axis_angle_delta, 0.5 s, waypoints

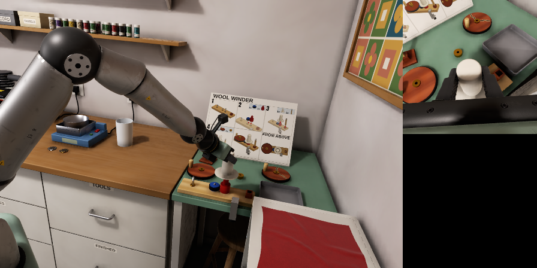R 720 -99 934, 79 1 -62, 1 -100 0, 36. Base. Camera 77 -615 1338, 65 67 -37, 74 -67 8

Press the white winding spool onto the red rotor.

position: -0.2 -0.2 -0.7; rotation: 0.88 -0.47 -0.02 0.1; gripper: 2.6
base: 0.0 0.0 0.0
